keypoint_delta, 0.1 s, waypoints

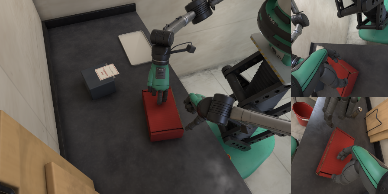R 62 665 540, -2 98 21, -4 21 -98, 52, tips 15 12 124, 23 77 125, 6 82 125, -10 40 66, -21 39 59. L 153 635 400, -38 92 2, -31 -11 -94, 63, tips 15 -8 124, 24 -86 125, 6 -85 125, -9 -40 66, -21 -39 60. Base. Camera 743, 0 79 61, 100 0 0

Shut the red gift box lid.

R500507502500499505500501497t500500500i501503500m500500500r500500500l500500500 L499500501501499502498500494t500499500i500500500m500500500r500500500l500500499 B500500500
